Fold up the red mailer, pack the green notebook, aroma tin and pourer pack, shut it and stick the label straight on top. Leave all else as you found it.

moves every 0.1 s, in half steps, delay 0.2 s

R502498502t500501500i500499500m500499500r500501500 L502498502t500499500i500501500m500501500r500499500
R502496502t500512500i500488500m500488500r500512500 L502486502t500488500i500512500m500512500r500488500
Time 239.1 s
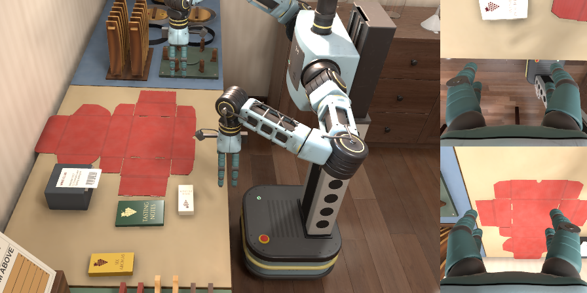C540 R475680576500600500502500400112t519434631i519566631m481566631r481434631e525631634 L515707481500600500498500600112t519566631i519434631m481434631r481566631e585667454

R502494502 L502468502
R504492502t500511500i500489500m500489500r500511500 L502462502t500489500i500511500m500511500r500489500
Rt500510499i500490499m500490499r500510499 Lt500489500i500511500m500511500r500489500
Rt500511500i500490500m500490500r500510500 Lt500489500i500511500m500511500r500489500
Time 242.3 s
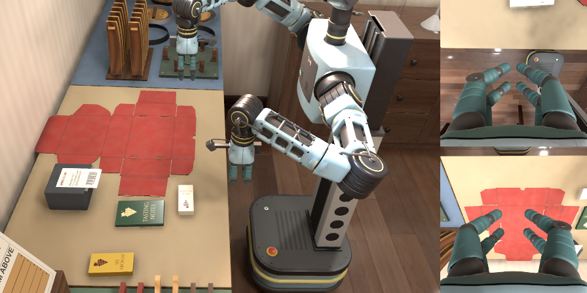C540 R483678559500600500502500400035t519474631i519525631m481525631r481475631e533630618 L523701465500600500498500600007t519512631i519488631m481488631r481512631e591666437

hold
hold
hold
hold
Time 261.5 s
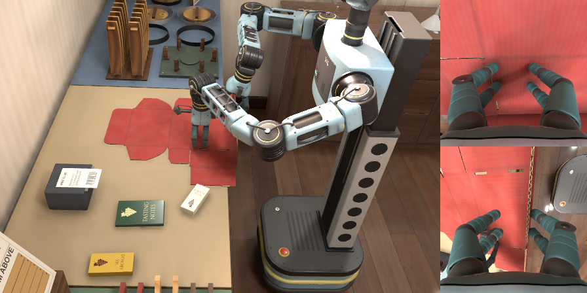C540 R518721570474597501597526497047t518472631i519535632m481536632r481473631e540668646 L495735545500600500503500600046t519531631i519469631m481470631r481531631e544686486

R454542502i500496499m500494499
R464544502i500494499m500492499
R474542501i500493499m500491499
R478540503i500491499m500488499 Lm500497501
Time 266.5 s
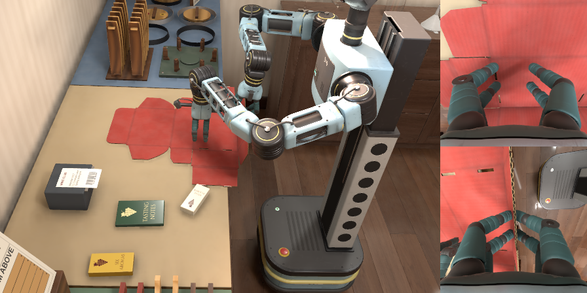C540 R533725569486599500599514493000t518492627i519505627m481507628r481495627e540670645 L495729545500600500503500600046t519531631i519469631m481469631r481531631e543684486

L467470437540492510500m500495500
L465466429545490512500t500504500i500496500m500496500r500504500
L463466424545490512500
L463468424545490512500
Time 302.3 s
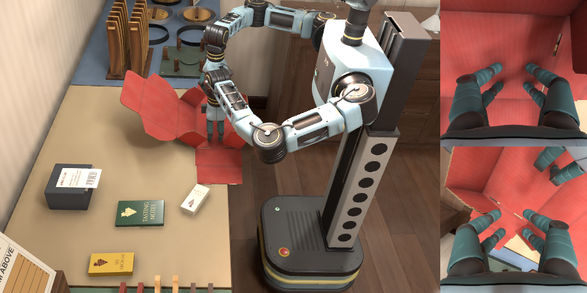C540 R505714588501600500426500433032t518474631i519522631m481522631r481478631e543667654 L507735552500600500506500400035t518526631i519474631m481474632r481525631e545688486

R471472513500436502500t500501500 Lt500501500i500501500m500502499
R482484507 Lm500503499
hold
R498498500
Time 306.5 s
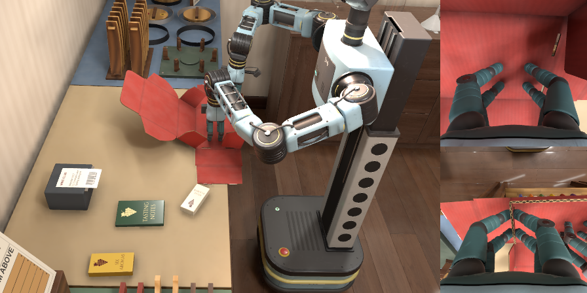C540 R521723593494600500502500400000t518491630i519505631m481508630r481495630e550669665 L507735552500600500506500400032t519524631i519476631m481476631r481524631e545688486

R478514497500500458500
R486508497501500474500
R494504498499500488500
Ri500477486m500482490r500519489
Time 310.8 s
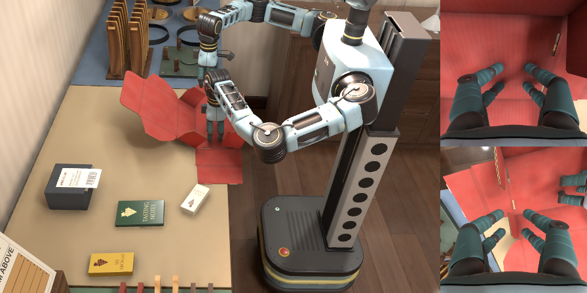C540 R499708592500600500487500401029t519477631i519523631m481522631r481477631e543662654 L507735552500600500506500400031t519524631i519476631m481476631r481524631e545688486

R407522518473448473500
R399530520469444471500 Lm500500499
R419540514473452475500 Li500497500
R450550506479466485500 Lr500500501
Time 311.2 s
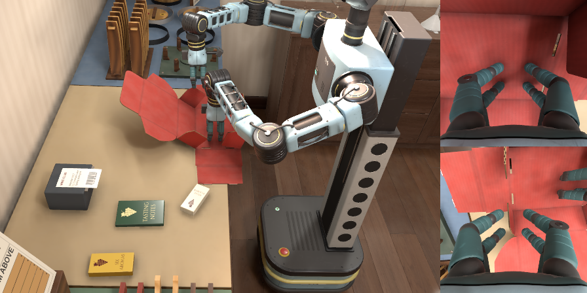C540 R490709594511599491504491401029t519477631i519523631m481522631r481477631e541664650 L507735552500600500506500400031t519524631i519477631m481476631r481524631e545688485

R482560499488480493500
R502564494 Li500497501
R510556492t500505500i500494500m500496500r500506500 Lm500501501
R508534494500498500500 Lt500501501
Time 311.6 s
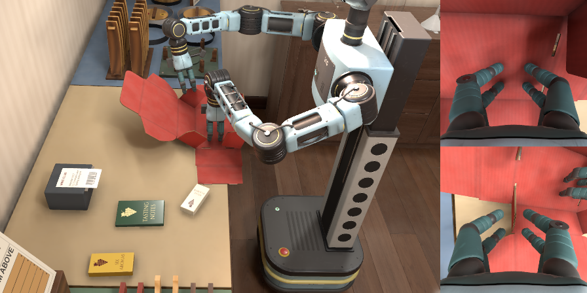C540 R482719595523596483521478405029t519477631i519523631m481522631r481477631e538669638 L507735552500600500506500400031t519524631i519476631m481475631r481524631e545688486

Rt500505500i500494500m500496500
R502504498t500505500i500494499m500496500r500506499
Rt500505500i500494500m500496500r500506500 Li500497501
Rt500505500i500494500m500496500
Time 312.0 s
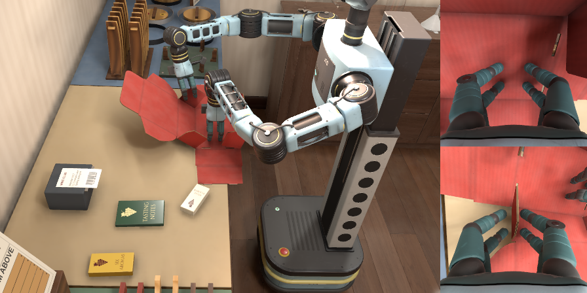C540 R483723594524596483522478405019t519482631i519517631m481519631r481483631e538671639 L507735552500600500506500400032t519524631i519476631m481476631r481524631e545688485

Rt500505500i500495500m500496500r500505500
Rt500505500i500495500m500496500r500505500 Lm500501500
Rt500505500i500494500m500496500r500505500 Lt499501501r500501500
Rt500505500m500496500r500505500
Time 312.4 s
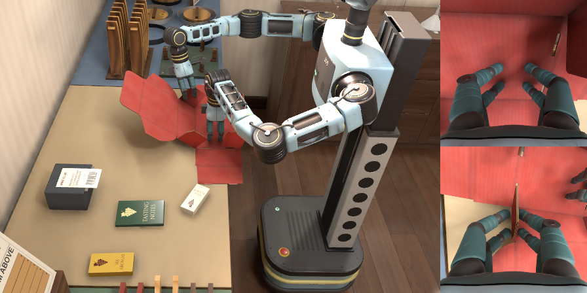C540 R483723594524596483522478405007t519488631i519511631m481514631r481488631e538671638 L507735552500600500506500400032t519524631i519476631m481476631r481524631e545688485

Rt500505500i500499499m500496500r500500499
Rt500501500i500500499m500496500r500500499
Rt500499499m500498500 Lt500501501
Rt500505498i500489496m500495498r500510497
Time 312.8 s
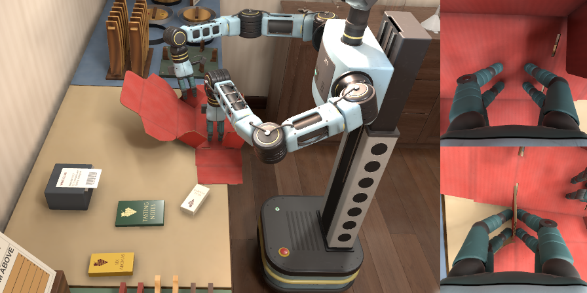C540 R483723594524596483522478405000t519493632i519509632m481510631r481490632e538671638 L507735552500600500507500400032t518524631i519476631m481476631r481524631e545688486

Rt500510495i500482492m500489494r500517493
Rt500514493i500478489m500484491r500522489
hold
Rt500512494m500486493r500520490 Li500498501
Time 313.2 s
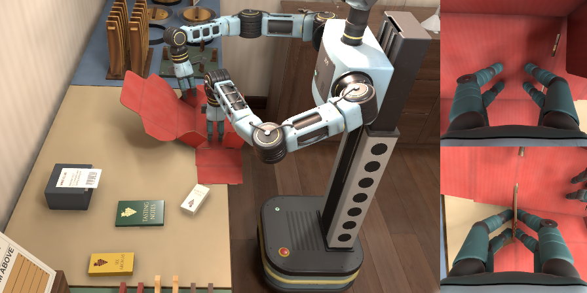C540 R483723594524596484522478405000t519494631i519508631m481506629r481492631e538671638 L507735552500600500506500400032t518524631i519476631m481476631r481524631e545688486

R506498496506506506500
R512496489517516513500
R517494485527524521500e505480526 Lt500501500
R521494481531530525500e503478520 Le502502496
R523494483527528531500
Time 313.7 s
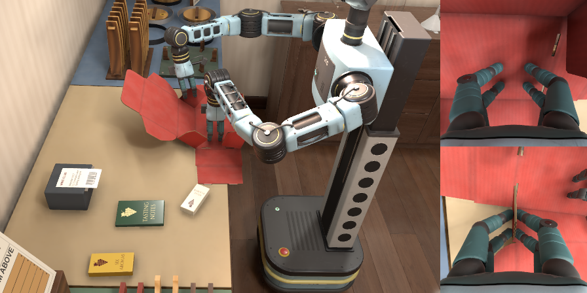C540 R483723594521597486519482404000t519494630i519508631m481506629r481492631e538671640 L507735552500600500506500400032t518524631i519476631m481476631r481524631e545688486

R530496489516518537500
R536498494506508546500 Lr500499500
R538500498500502550500
R540504500498500550500
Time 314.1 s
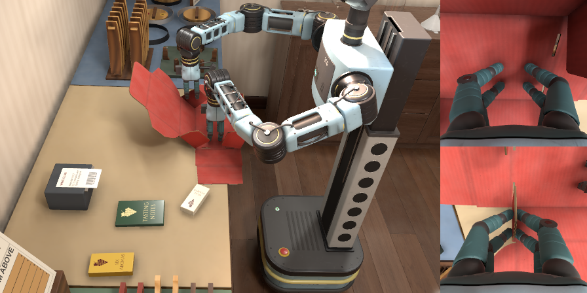C540 R486722592503600499506499400000t519494630i519508631m481506629r481492631e540668645 L507735552500600500506500400032t518524631i519476631m481476631r481524631e545687485

R540506500496500550500 Li500498500
R540510500496498550500
R540514498496498550500
R538518498498498550500
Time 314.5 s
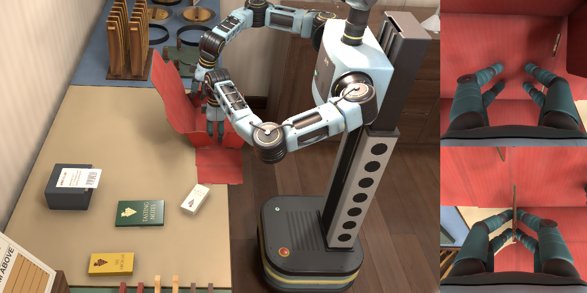C540 R491722592474597500504501400000t518494630i519508631m481506629r481493631e545668657 L507735552500600500506500400032t518524631i519476631m481476631r481524631e545687485

R536520498498500550500
R530518499498500542500e519518521
R520514497e511508514 Lt500500501
R512510497499498512500
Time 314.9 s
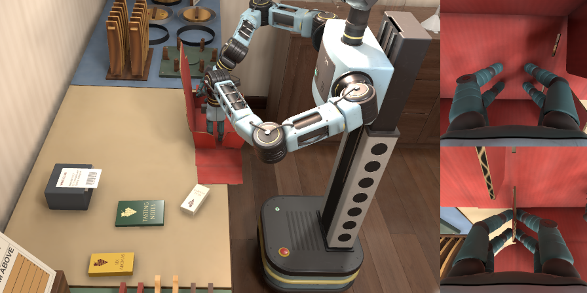C540 R497724592444583498504501400000t518494630i519508631m481506629r481493631e551671666 L507735552500600500506500400032t518524631i519476631m481476631r481524631e545687485

R506506498
Li500499501
hold
L504504498t500503500i500496501m500497500r500503500
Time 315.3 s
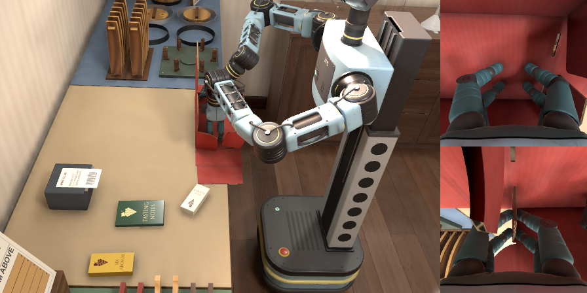C540 R498725592437577497505499400000t518494630i519508631m481506629r481493631e552672667 L507735552500600500506500400032t519524631i519475631m481476631r481524631e545687486

L506468496500500508500t500504500
L510426492501502514500i500495500m500496500r500503500
L513390485501502522500i500497500
L517382477499502526500t500500499i500500499m500499500e498440462
L518402459497502530500t500499500e508434444
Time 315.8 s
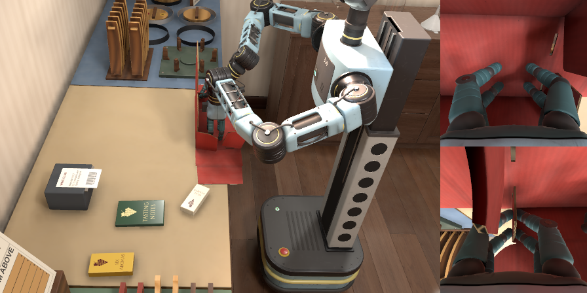C540 R498725592437577496505499400000t518494630i519508631m481506629r481493631e552672667 L508731551497600500506500400038t519527631i519472632m481474631r481526631e544686484

L519428439497500532500i500502500
L521462425497500532500i500501500
L519492423499500530500
L515520437499500524500
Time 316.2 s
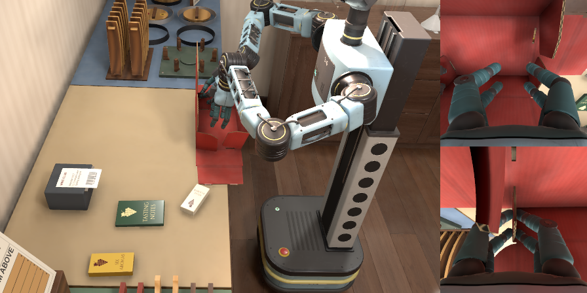C540 R498725592437577496505499400000t518494630i519508631m481506629r481493631e552671667 L510715546481598499505500400038t519527631i519472631m481473631r481527631e546677476

L510542458499500516500
L505558478
L504562492
L502548498
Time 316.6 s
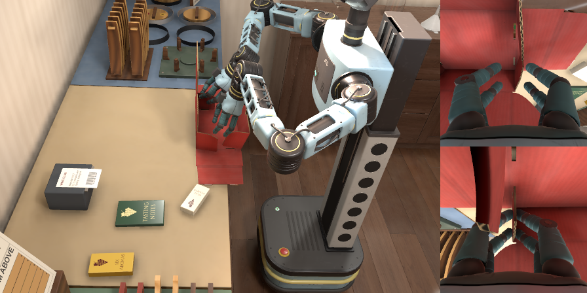C540 R499725592437577496505499400000t518494630i519508631m481506629r481493631e552671667 L512716536467594499505500400038t519527631i519473631m481473631r481527631e552677465

hold
hold
Lt500494500i500506500m500506500r500494500
Lt500488500i500512500m500512500r500488500
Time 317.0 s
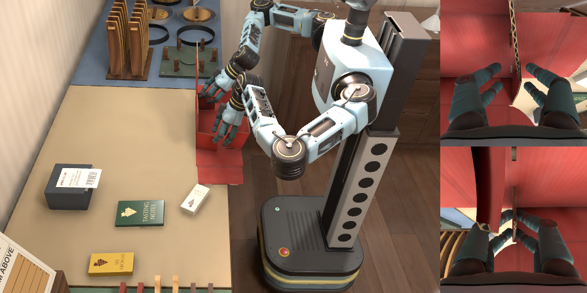C540 R499725592437577496505499400000t518494630i519508631m481506629r481493631e552671667 L512724534466594498505500400038t519527631i519473631m481473631r481527631e554680463

Lt500488500i500512500m500512500r500488500
L502500502t500496499i500506499m500506499r500495499
Ri500479489m500487494 Lt500487495i500520492m500520492r500481492
Lt500484493i500523489m500523489r500477489
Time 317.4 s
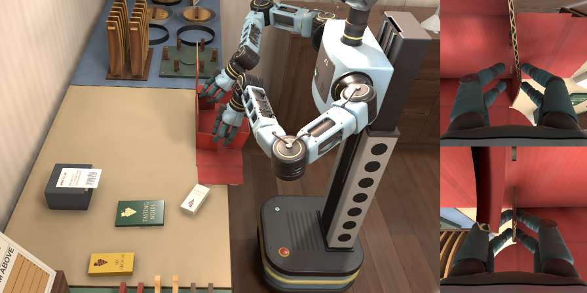C540 R499725592437577496505499400000t518494630i519508631m481506629r481493631e552671667 L512724534466594498505500400020t518517631i519481631m481481631r481518631e554681463

Lt500483493i500524489m500524489r500476489
Lt500490496i500514493m500515493r500484492
Lt500493497i500510495m500511495r500488495
L502498502t500496499i500506498m500507497r500492497
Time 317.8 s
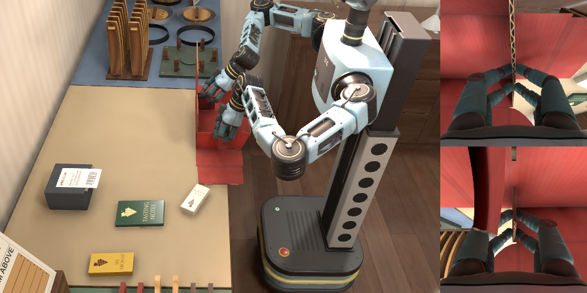C540 R499725592437577496505499400000t518494630i519508631m481506630r481493631e552671667 L512725535466594498505500400000t519508628i519494627m481493627r481507627e554681463

Lt500494498i500509496m500510495r500489495
Lt500486492i500521487m500522486r500477486
L500500502t500479487i500530478m500530478r500469477
Lm500531477
hold
Lr500470477
hold
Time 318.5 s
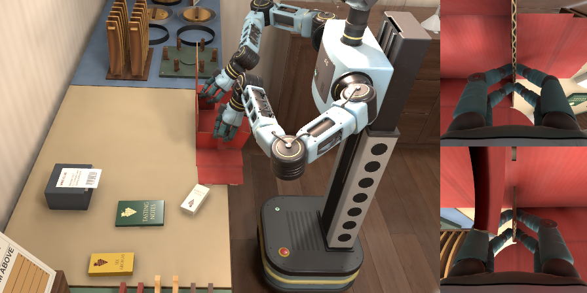C540 R499725592437577496505499400000t518494630i519508631m481506630r481493631e552671667 L512724535466594498505500400000t519507628i519495627m481494627r481506628e554681464

hold
Rt500508497i500482491m500490496r500516493
Rt500492503i500500501m500507503r500498501
Rt500473506i500526506m500530507r500472506
Rt500454504i500552502m500546505r500456504
Rt500451499i500550500m500545501r500455501
Ri500538496m500535496r500465497
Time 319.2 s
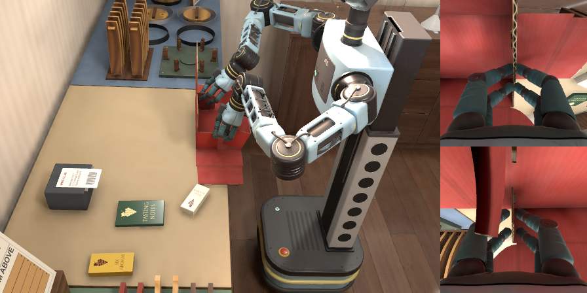C540 R499726592437578496505500400038t518471636i519525636m481527636r481474636e552672667 L512725535466594498505500400000t519507628i519495627m481494627r481506628e554681464

Rt500480495i500521495m500524495r500475495
Rr500485496
Ri500506498
R512484501
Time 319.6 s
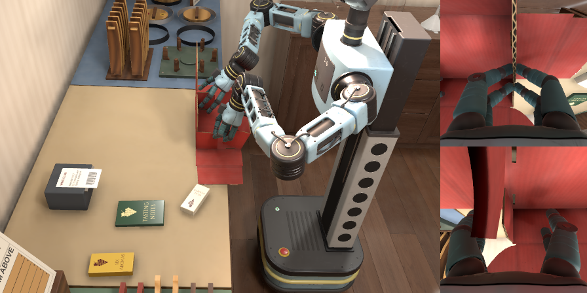C540 R498726592438578497505500400109t518437632i519562633m481561633r481440633e552672667 L512724535466594498505500400000t519507628i519495627m481494627r481506628e554681464

R532460501
R552436502
R564422503
R563428521494504492500
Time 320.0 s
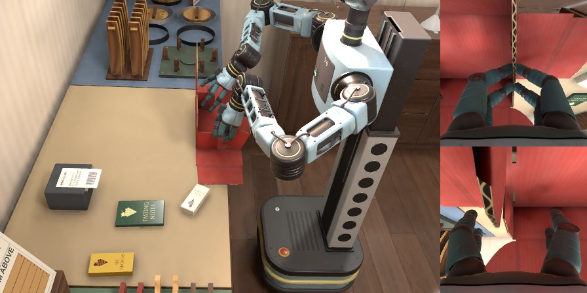C540 R501722592438578497505500400112t518434631i519566631m481566632r481434631e552671668 L512724535466594498505500400000t519507628i519495627m481494627r481506628e554681464

R552452552481512477500
R544474582466520465500 L502500502492496500500
R538486602458524458500 L502502504480492499500
R537490609454526454500 L502502506468488499500
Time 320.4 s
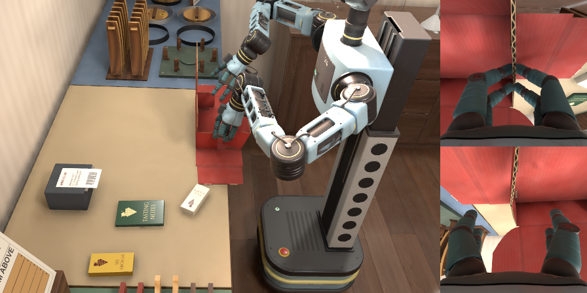C540 R510712596442582494502494400112t518434631i519566631m481566632r481434631e557667673 L512725535466594498505500400000t519507628i519495627m481494627r481506628e554681464

R535492611454526454500 L502504506460486498500e453484570
R533492611454526454500 L500506506456484498500t500481488r500469476e451474576
R533492609454526454500 L500506504454484498500e453464580
R528492591460522462500 L500508504454484498500e458462586
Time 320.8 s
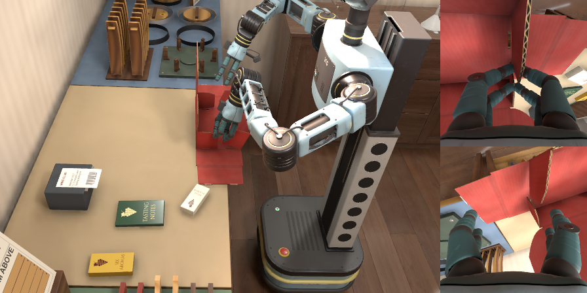C540 R516711613462590480484472405112t518434631i519566631m481566632r481434631e577666686 L512725536467593481511484402000t518507628i519495627m481494627r481507628e549680471

R518492557473514475500 L500508504454482498500i500527481m500529479r500468475e464462586
L500508502462486500500e473468573
L500506498476490499500t500479487i500525482m500527480r500467474e484478549
hold
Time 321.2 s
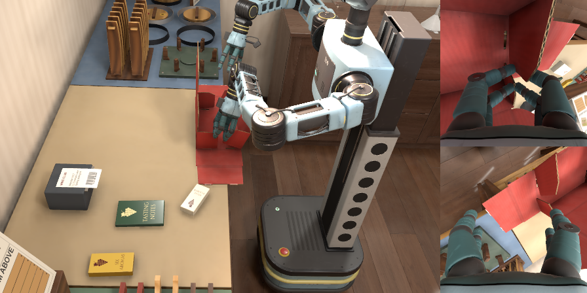C540 R521710627477591465467459415112t518434631i519566631m481566632r481434631e594665691 L512725536471585456519460410000t518509628i519496626m481495626r481508628e542674484

hold
Lt501478487i500524484m500526482r500466473
hold
hold
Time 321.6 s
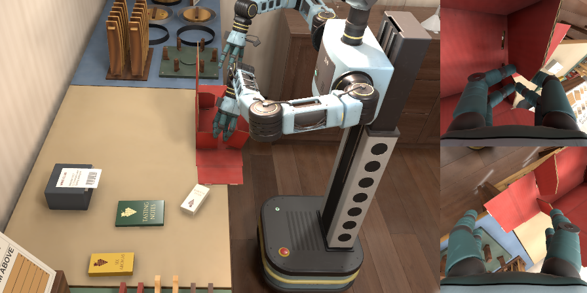C540 R521710627478591464466458416112t518434631i519566631m481566632r481434631e595665691 L512725536472582450522454414000t518509629i519496626m481495626r481508629e540671489

hold
hold
Lt500477486r500466471
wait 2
R515526527494496500500
R531556559486490501500
R544580586480486501500
R550588596478484501500 Li500523485m500526483r500465470
R550592596478486501500e572500499
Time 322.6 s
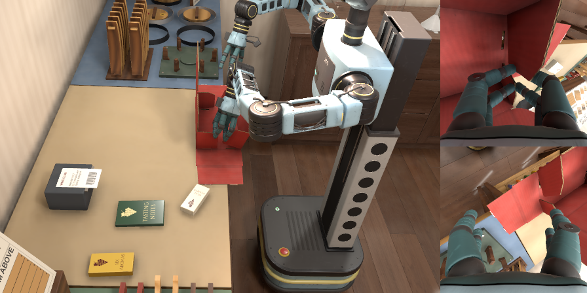C540 R523715632479589460469455416112t518434631i519566631m481566632r481434631e603664692 L512725536472582450521454414000t518509629i519496626m481495626r481508629e540671489

R546594590478486501500
R535602573478488503500
R524610551478490505500
R509618524476494507500
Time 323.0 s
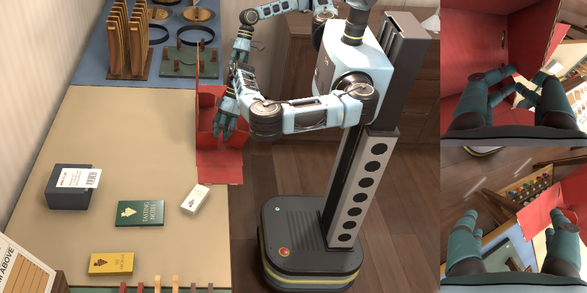C540 R530728645482584448475445420112t518434631i519566631m481566632r481434631e612664692 L512725536472582450521454414000t518509629i519496626m481495626r481508629e540671489

R496616498478498507500
R485598475482500505500 Li500523486m500525483r500465469
R480572455488500505500
R475544437
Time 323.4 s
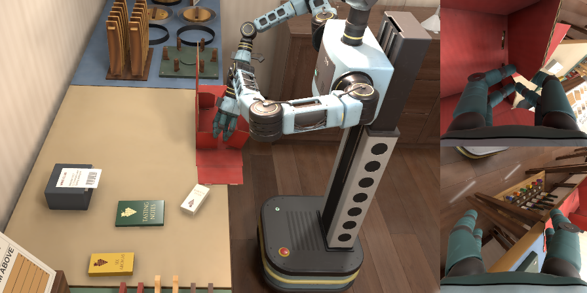C540 R532746651483575436480433428112t518434631i519566631m481566632r481434631e607667692 L512725536472582450521454414000t518509629i519496626m481495626r481508629e540671489

R475518431
R478484445500492500500
R483456469500486500500
R487436489500478500500
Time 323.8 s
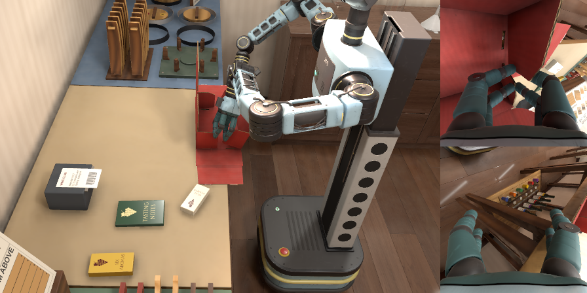C540 R528756643482571432481429432112t518434631i519566631m481566632r481434631e598670692 L512725536472582450521454414000t518509629i519496626m481495626r481508629e540671489

R490426494500476500500t500502500i500499500m500499500r500501500 Lt501477485i500522487m500525484r500464468
R489410484500472500500t500505501i500493502m500493502r500507502
R489398468500468500500t500511503i500483504m500483504r500517504
R488396452500468500500t500521505i500466505m500467505r500534505
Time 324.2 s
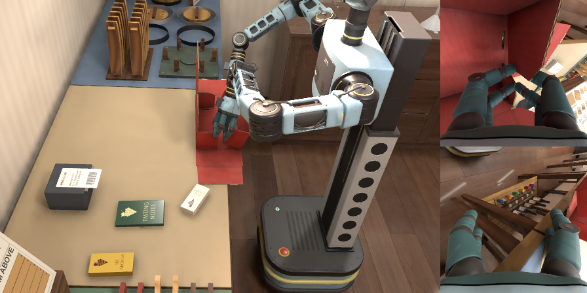C540 R526748639488571430488429430112t518434631i519566631m481566632r481434631e596669691 L512725536472582450521454414000t518509629i519496626m481495626r481508629e540671489

R487402438500470500500t500524503i500463502m500464501r500537502
R485412429502472500500t500527501i500458497m500459496r500542497
R479422421504474502500t500519498i500471494m500472494r500529494e440492491 Lm500524485r500464467
R474434415506480502500t500512496i500484493m500486493r500516493e431488485
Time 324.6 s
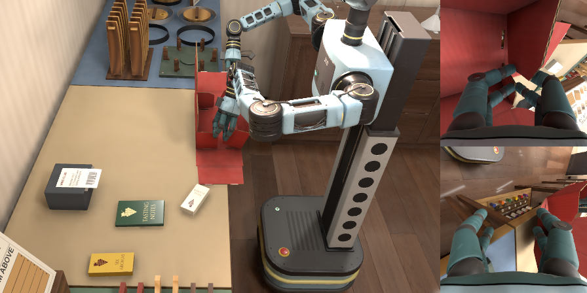C540 R524732633500571429500429429070t518453636i519539636m481538637r481461636e594668691 L512725536472582450522454414000t519509628i519496626m481495626r481508629e540671489

R470446411506486502500t500479496i500535497m500542496r500465497
R470456409506496500500m500555495
R472464413504504500500m500559492
R483478437m500543487
